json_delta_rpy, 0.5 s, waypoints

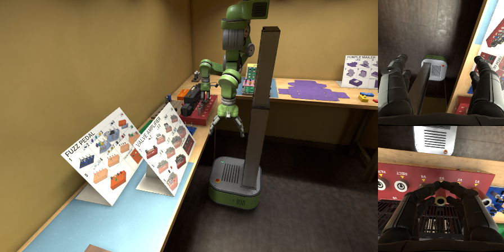R 262 82 127, 0 1 -100, -12 99 1, 0, tips 19 -6 146, 18 7 146, -18 18 147, -18 -20 147. L 44 574 203, 0 0 -100, 99 12 0, 126, tips 18 74 147, 18 -74 147, -18 -74 147, -18 74 147. Base. Camera -44 1382 722, 28 -81 -51, -95 -30 -4

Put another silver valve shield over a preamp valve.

{"right": {"position": {"x": 1.0, "y": -5.3, "z": -4.5}, "rotation": {"roll": 0.4, "pitch": -0.1, "yaw": 19.9}, "thumb": {"thumb_x": 0.0, "thumb_y": 2.1, "thumb_z": -1.0}, "index": {"index_x": 0.0, "index_y": -3.5, "index_z": -1.6}, "middle": {"middle_x": 0.0, "middle_y": -5.8, "middle_z": -1.8}, "ring": {"ring_x": 0.0, "ring_y": 5.8, "ring_z": -1.7}}, "left": {"position": {"x": 0.3, "y": 0.2, "z": -0.1}, "rotation": {"roll": -0.2, "pitch": 0.0, "yaw": -0.1}}, "base": {"forward": 0.0, "left": 0.4, "turn_left": 0.0}}
